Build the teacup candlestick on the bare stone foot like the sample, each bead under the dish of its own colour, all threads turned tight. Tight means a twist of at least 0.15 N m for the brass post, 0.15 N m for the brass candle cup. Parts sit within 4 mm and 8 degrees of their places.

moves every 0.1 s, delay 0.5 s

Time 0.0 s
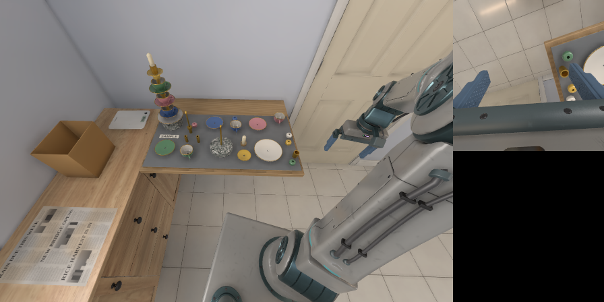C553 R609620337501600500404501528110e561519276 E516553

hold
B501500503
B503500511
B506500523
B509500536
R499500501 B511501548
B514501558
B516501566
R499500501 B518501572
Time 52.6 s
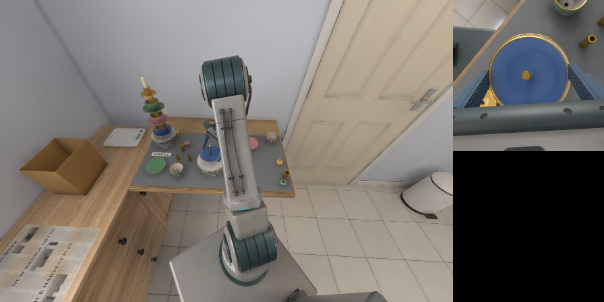C547 R482652382463587467434500575107e501541338 E469548

hold
R506491505
R513484512500500500490
R520483525501499500500
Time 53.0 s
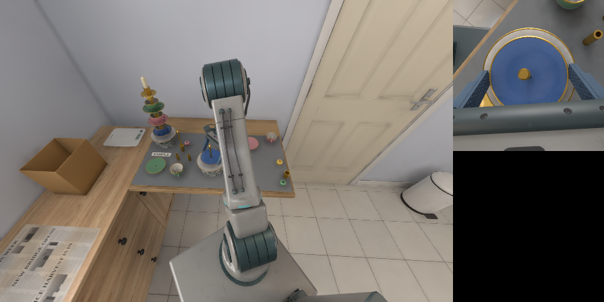C547 R482655382463587468434500575110e501542340 E469548

R524491534500497500478
R524501541500495500500
R524510544500494500500
R522514545500494500500
R522515544500494500500
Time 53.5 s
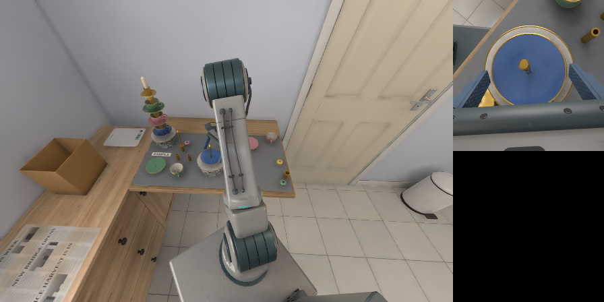C547 R484652384463587468434500575106e502541339 E469548

R519514541501494500500
R517513535501495500500
R511514523
R505516511500499500500
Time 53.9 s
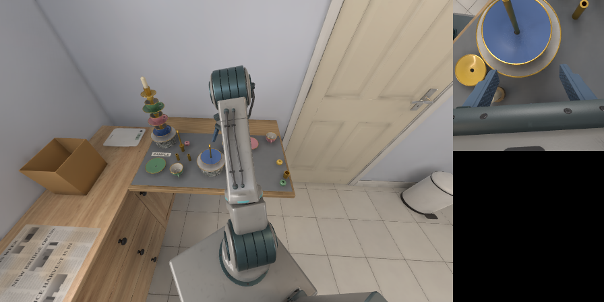C547 R495651401465587465429500571084e506554352 E469548

R500511503
hold
R500500500
hold
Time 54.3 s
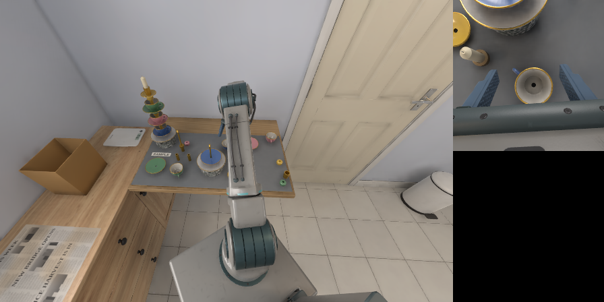C547 R502656416468587463425500566084e510566360 E469548

hold
R500509500
R500517500
R500521500
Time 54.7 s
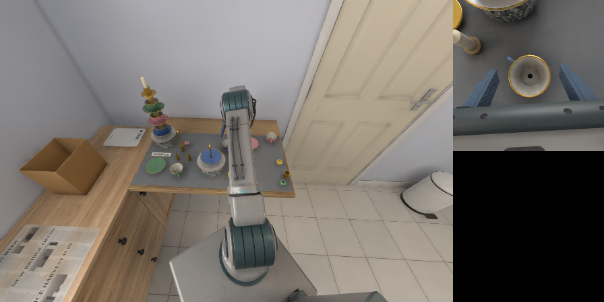C547 R503660419468587463424500565084e511571363 E469548

R500517500
R501510500
R500504500
R500500500
R500500499501500500473
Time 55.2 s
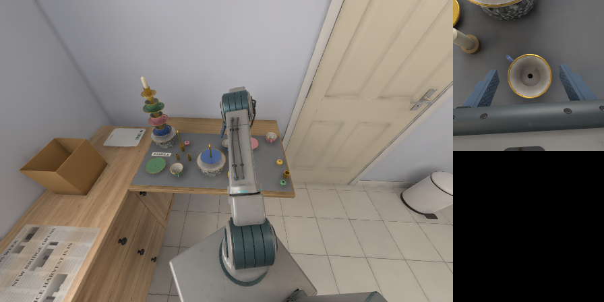C547 R503665418468587463424500565084e511574364 E469548

hold
hold
hold
hold
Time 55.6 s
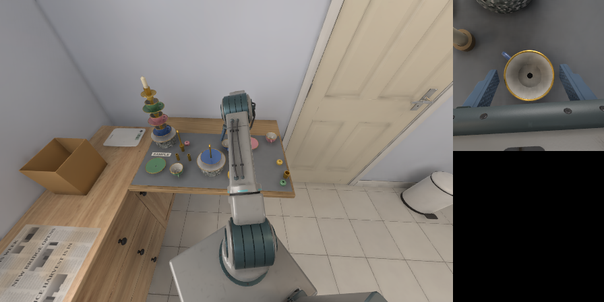C547 R504668419468587463424500565084e511575365 E469548

hold
R500486500
R500472500500499500500
R498458497500496500500
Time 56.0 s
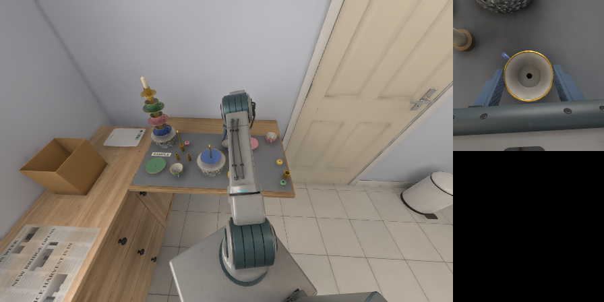C547 R504668418468587463424500565065e511574365 E469548

R496454493499491500500
R493456487499482500500
R491461482500474500500
R490465479500470500500
R490466478500469500500e481480484
R490466478499469500500
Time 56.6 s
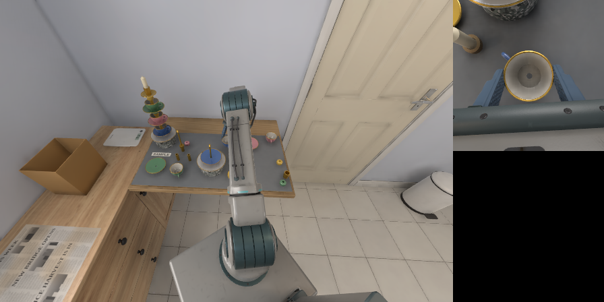C547 R503659418469588463423499564065e511569362 E469548

R490467479499468500500
R489468478500468500500
R489471477500469500500
R486475475500469500500
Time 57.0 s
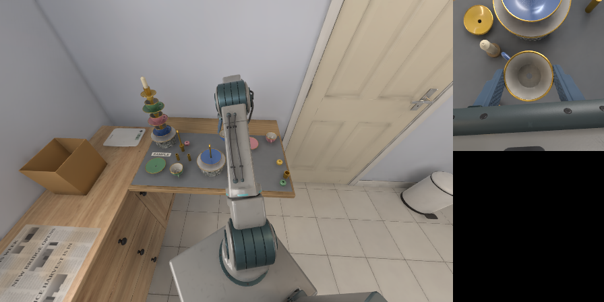C547 R500643412482588455407500537065e506560357 E469548

R485480473499469499500
R483484471500469499500
R483487470500470500500
R483489471500471500500
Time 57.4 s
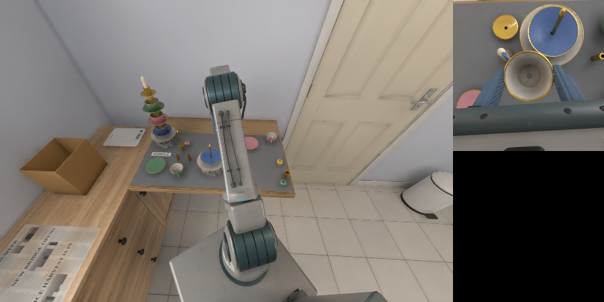C547 R496630403503587452400500494065e499551349 E469548

R485493475499474500500
R488502483500483500500
R494511492500492500500
R499511498
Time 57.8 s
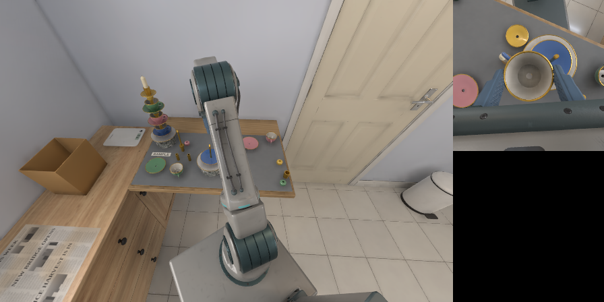C547 R490621393524587457412501452065e494541337 E469548

hold
hold
hold
hold
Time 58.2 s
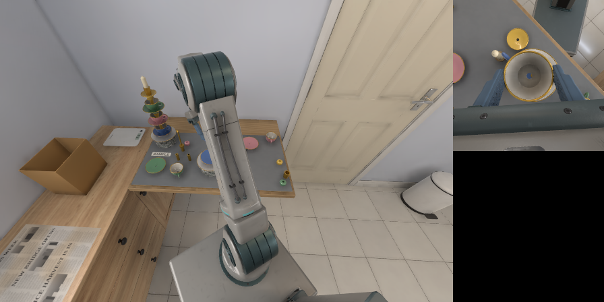C547 R484619383537587468434501425065e492534327 E469548

R500501500
R500503500
R500505500
R500506500
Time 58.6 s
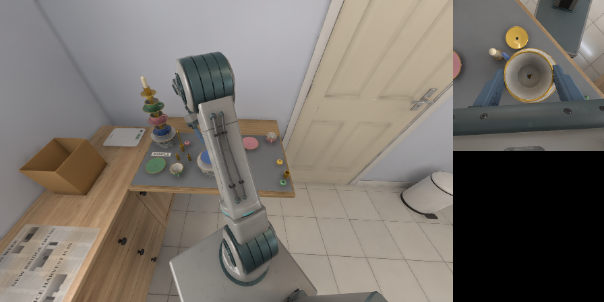C547 R484622382538587469435500424065e492535327 E469548

R500506500
R500505500
R500504500
hold
hold
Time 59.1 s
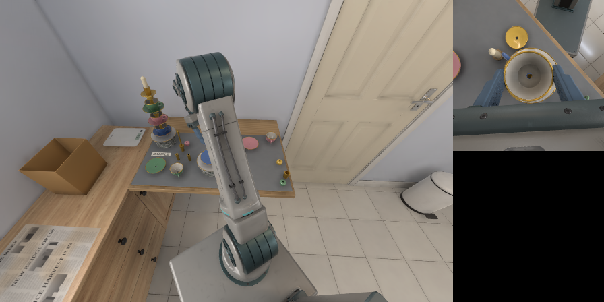C547 R484623382538587468435500424065e491535327 E469548

hold
R500512499
R500524499
R500534500
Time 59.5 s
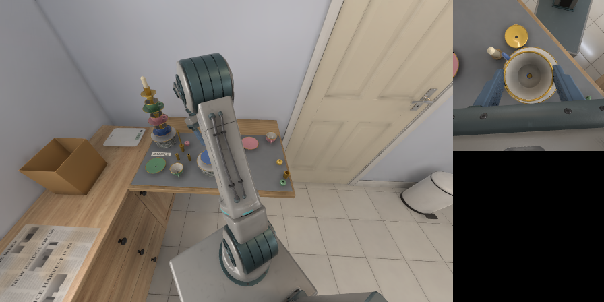C547 R484625382538587468435500424065e491536328 E469548

R500536500
R500534500
R500529500
R500522500
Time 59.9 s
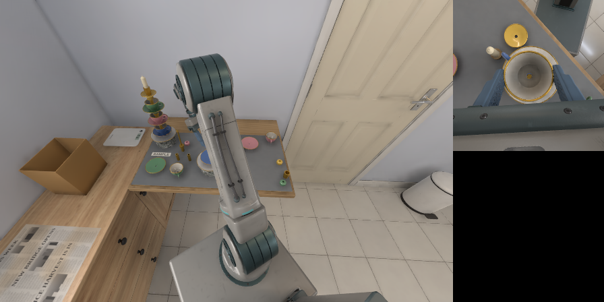C547 R484628382538587469435501424065e491536329 E469548

R500515500
R500507500
R500502500500500500515
hold
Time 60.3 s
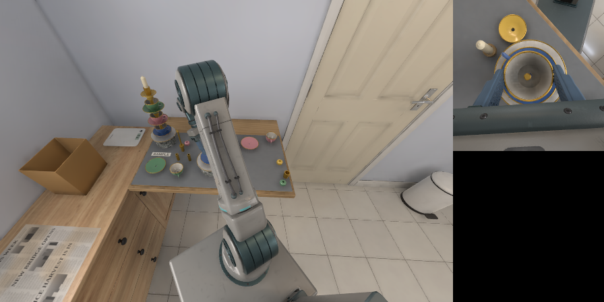C547 R484643382538587468435500424065e488542335 E469548

hold
hold
hold
hold
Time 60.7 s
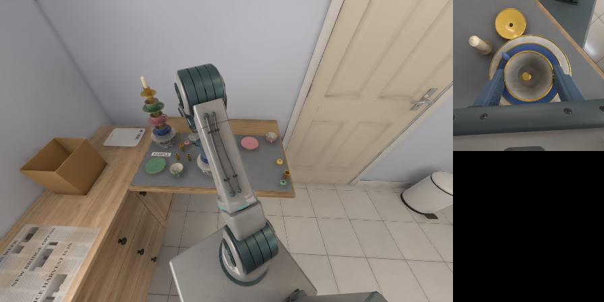C547 R484647382538587468435500424065e487543336 E469548

R492490506
R484481512500502500489
R477482514500510500500
R477491512500519500485
R478499508500527500500
R480503506500531500485
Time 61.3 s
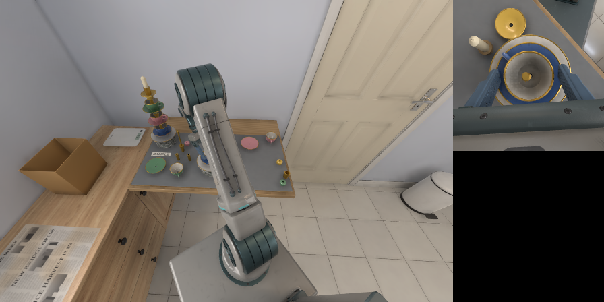C547 R484647382538587468435500424080e487543336 E469548

R480506504500533500500
R480507505500533500491
R480507505500533500500
R480507505500533500500
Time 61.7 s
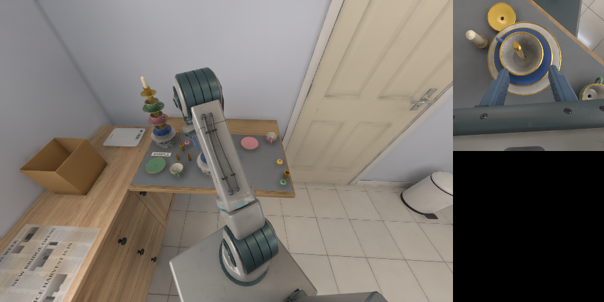C547 R474641388530587461420501440054e485548340 E469548

R479507506500533501500
R479507507500533501500
R480507507500533500500
R480507507500532500500
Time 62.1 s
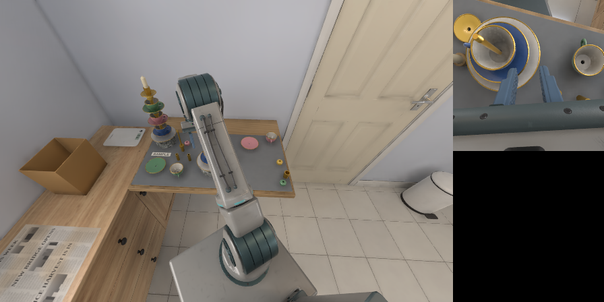C547 R467643389512587453403501476030e485551344 E469548

R482508507500531500500
R486509507500528500500
R490514505500519500500
R492520503500510501500
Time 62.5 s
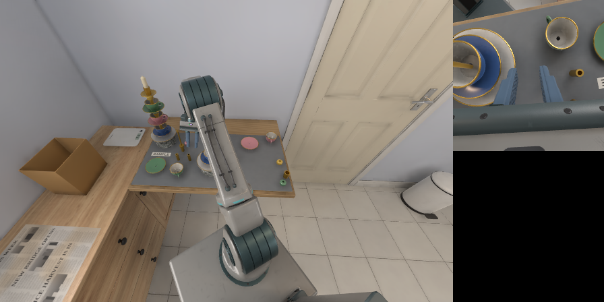C547 R458646392490587452402500522030e485554346 E469548

R495524501
R499523500
R501514500
hold
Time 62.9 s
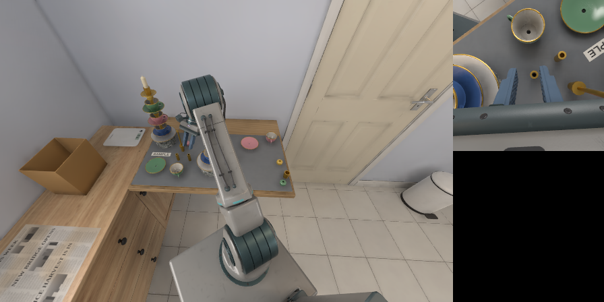C547 R452650395472587460419501559030e486553346 E469548

R500500500
hold
hold
R500509500501500499500
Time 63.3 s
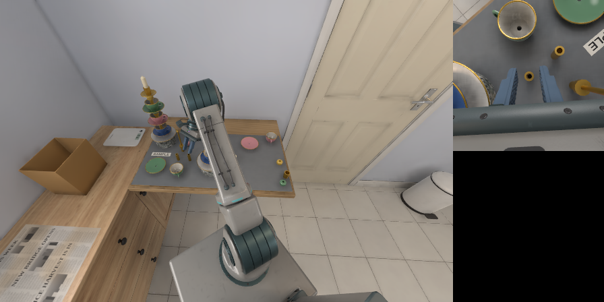C547 R450659395469587461422500563030e485557348 E469548

R500519500
R500524499
R500520500
R501511500
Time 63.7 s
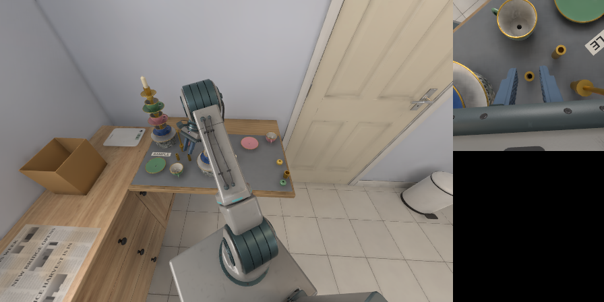C547 R450659395469587461422500563030e485557349 E469548

hold
R500500500
R500500500500501500478
hold
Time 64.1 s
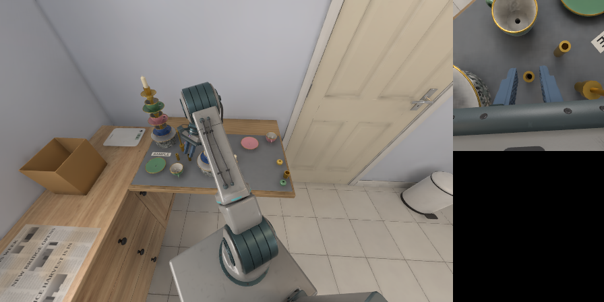C547 R450667395470587462422500563030e484561351 E469548

R500500500500500500500
hold
hold
hold
